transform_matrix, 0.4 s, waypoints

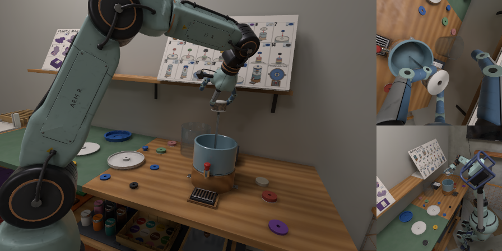R 478 -223 354, 47 38 -80, 88 -9 47, 82, tips 0 -15 144, 67 38 147, -47 30 147. Base. Camera -274 -387 484, 90 32 -29, 34 -94 5
matrix: -0.102 0.877 0.469 0.478 0.921 -0.095 0.378 -0.223 0.376 0.471 -0.798 0.354; gripper: 0.082; thumb: 0.000 -0.015 0.144; index: 0.067 0.038 0.147; middle: -0.047 0.030 0.147
base: 0.000 0.000 0.000

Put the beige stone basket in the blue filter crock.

matrix: -0.046 0.934 0.354 0.479 0.909 -0.108 0.403 -0.222 0.415 0.341 -0.844 0.233; gripper: 0.067; thumb: 0.000 -0.004 0.138; middle: -0.027 0.014 0.145
